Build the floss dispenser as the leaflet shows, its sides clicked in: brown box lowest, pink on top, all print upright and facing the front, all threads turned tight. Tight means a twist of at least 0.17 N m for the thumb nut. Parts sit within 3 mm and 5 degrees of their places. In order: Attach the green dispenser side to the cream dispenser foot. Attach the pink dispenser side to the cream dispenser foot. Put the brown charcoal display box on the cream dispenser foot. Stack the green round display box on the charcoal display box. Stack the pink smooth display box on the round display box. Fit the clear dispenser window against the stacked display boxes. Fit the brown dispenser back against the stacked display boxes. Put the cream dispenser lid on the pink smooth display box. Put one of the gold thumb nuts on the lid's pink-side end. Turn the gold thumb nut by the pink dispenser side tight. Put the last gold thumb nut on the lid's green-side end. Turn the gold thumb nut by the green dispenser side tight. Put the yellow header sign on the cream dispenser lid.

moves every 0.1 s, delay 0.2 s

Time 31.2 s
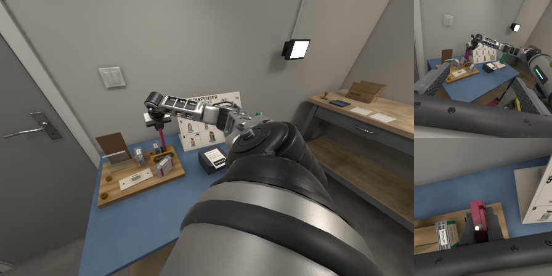C537 R441598398477585548590500544014e522558349 L401519207534516593594493467110e422566134 E434537

R532468501
R542472502
R547476502
R549479502
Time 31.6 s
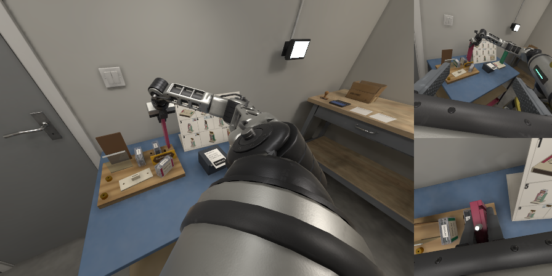C537 R452586399476585547589500545014e535549350 L401519207534516593594493467110e422566134 E434537

R550483502
R551486502
R552490502e538450475
R553493503
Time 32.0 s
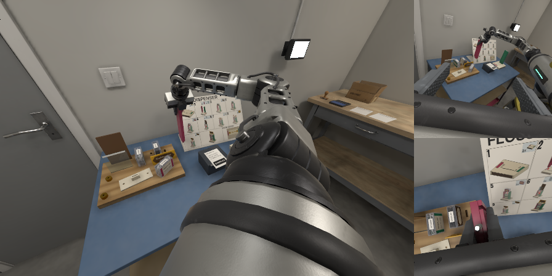C537 R470578399476585547589500545014e550534347 L401519207534516593594493466110e422566134 E434537

R554496503
R554499503
R553503503
R552506503
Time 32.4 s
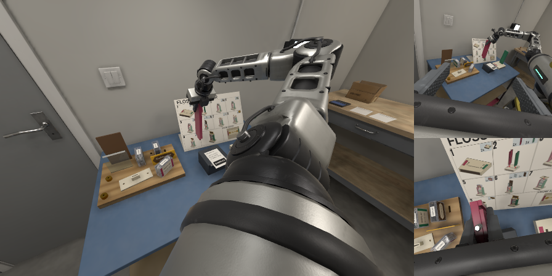C537 R493575400476585547589501545014e565515335 L401519207534516593594493466110e422566134 E434537

R552509502
R552511502
R551515502e517507483
R549519502
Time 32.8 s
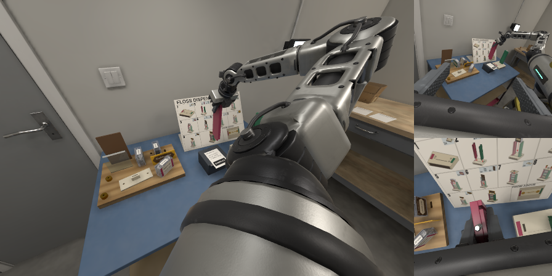C537 R516578401476585547589501545014e574509323 L401519207534516593594493466110e422566134 E434537

R547522503
R543523502
R533520501
R522515501501501500500
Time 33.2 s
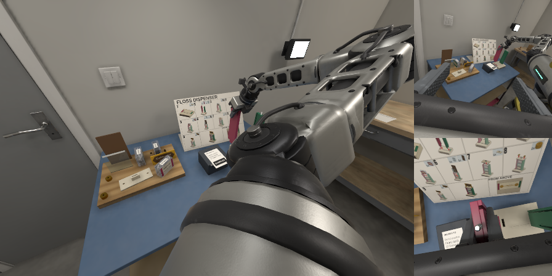C537 R538586402476585547589501545014e581513317 L401519207534516593594493467110e422566134 E434537

R510508501
R503502500
hold
hold
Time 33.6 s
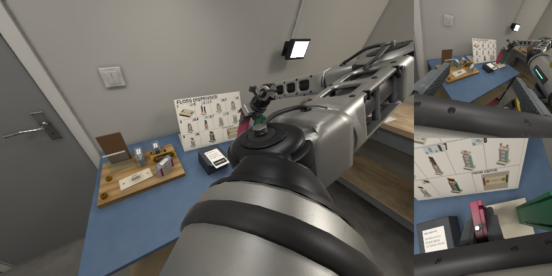C537 R548593403476584548590500544014e584517315 L401519207534516593594493467110e422566134 E434537

R500502499
R500505499
R500505499
R500504499
R500504500
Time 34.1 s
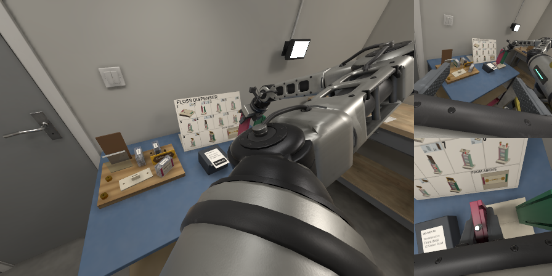C537 R548594403476585548590500544014e584517315 L401519207534516593594493467110e422566134 E434537

R500504500
R500504500
R500504500
hold
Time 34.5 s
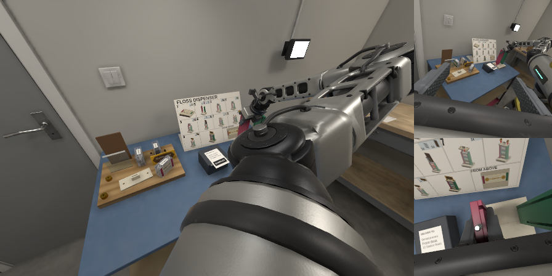C537 R548596402476585548590500544014e584518316 L401519207534516593594493467110e422566134 E434537

hold
hold
R500503500
R500507500
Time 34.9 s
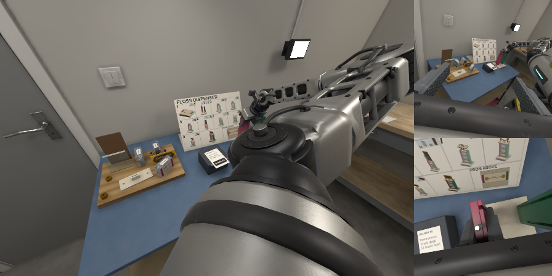C537 R548597403476585548590500544014e584518316 L401519207534516593594493467110e422566134 E434537

R500509500
R499508500
R500509500
R500513500
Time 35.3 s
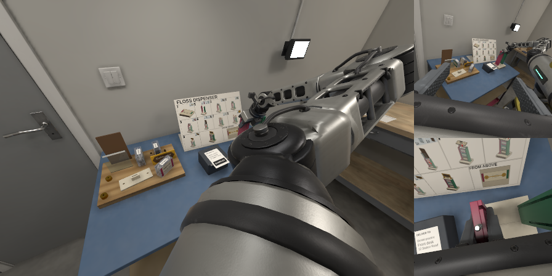C537 R548600403476585548590500544014e583519317 L401519207534516593594493467110e422566134 E434537

R500517500e500507503
R500519500e499508505
R500520500e499507504
R500519500
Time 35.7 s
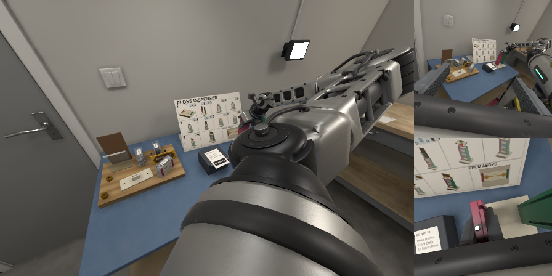C537 R548601404476584548590500544014e584520319 L401519207534516593594493467110e423566135 E434537

R500515500
R500509500
R500505500
R500500500
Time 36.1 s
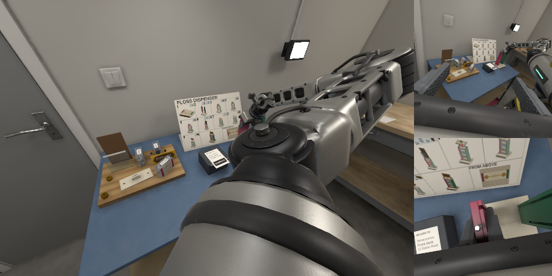C537 R548600403476584548590500544014e584520318 L401519207534516593594493466110e423566135 E434537

R500498500
R499497500
R500496500
hold
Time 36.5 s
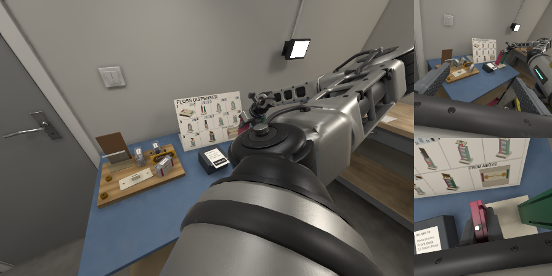C537 R548600402476585548590500544014e584519316 L401519207534516593594493467110e422566134 E434537

hold
R500499500
R499501500500500500531
R500502500
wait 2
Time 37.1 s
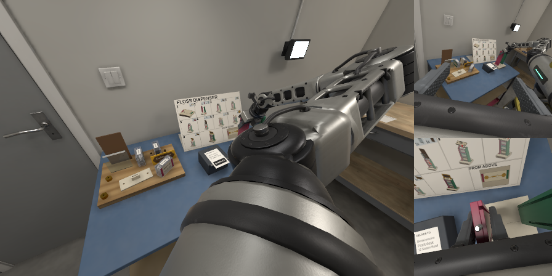C537 R548600403476584548590500544038e583519317 L401519207534516593594493467110e422566134 E434537

R500499499
R501490497
R503479494
R503468491500499500500
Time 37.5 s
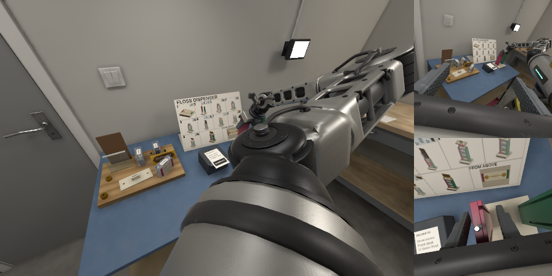C537 R548600402476584548590500544045e584519317 L401519207534516593594493467110e422566134 E434537

R502460490500498500500e508489479
R495458491499493499500e506493484
R486462492498487499500e503498493
R480474494497484498500e500503502
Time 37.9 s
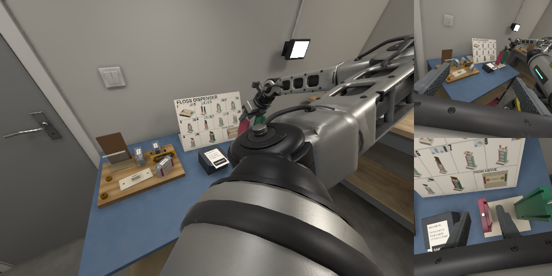C537 R549585399475585547589500546045e586515310 L401519207534516593594493467110e422566134 E434537

R477487495497482498500
R475495496497481498500
R475499496498481498500
R474502496498482498500
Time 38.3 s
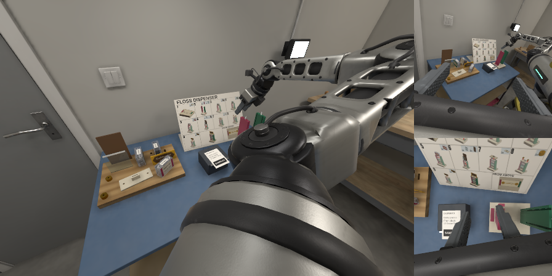C537 R539575396466587535572500569045e586516311 L401519207534516593594493467110e422566134 E434537

R474503496498482497500
R475505497498481497500
R475506497498481497503
R476507497499482497500
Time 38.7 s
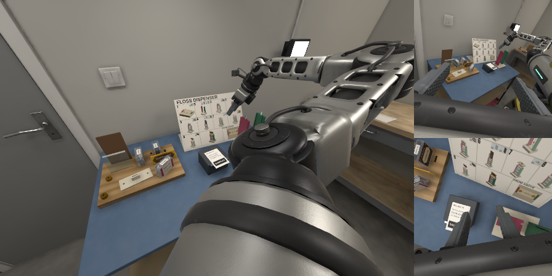C537 R529576394462590524553500585045e583518316 L401519207534516593594493467110e422566134 E434537

R476507496499482497500
R477507496499482497500
R477508497499481497500
R477508497500482497500
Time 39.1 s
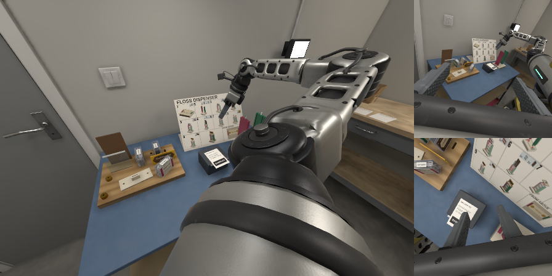C537 R517579393462592510523500597048e577522327 L401519207534516593594493467110e422566134 E434537

R477508497500482496500
R477508497500482496500
R477509497500481497503
R478509497500481497500
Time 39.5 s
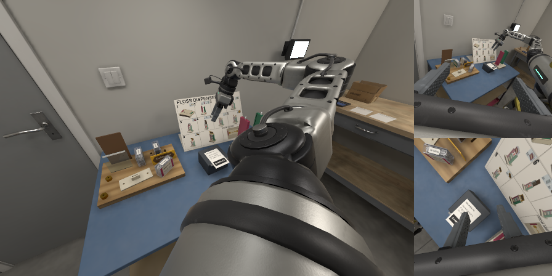C537 R507582391466594499496500600048e569525334 L401519207534516593594493467110e422566134 E434537

R478509497501482497500
R477508498501482497500
R478508498501482497500
R478509498501482497500
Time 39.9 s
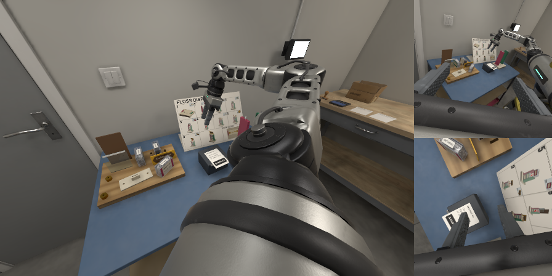C537 R497586390471595491468500595051e560530341 L401519207534516593594493467110e422566134 E434537

R478509498502482497500
R478509498502481497500
R478508499502481497503
R478508499502482497500
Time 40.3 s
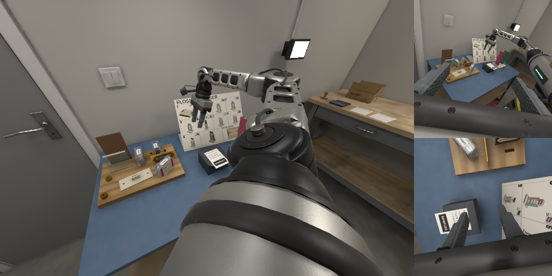C537 R489590389478597486446500584051e553534345 L401519207534516593594493467110e422566134 E434537

R477508499503482498500
R477509499503482498500
R478509499503482498500
R478508499503481498500
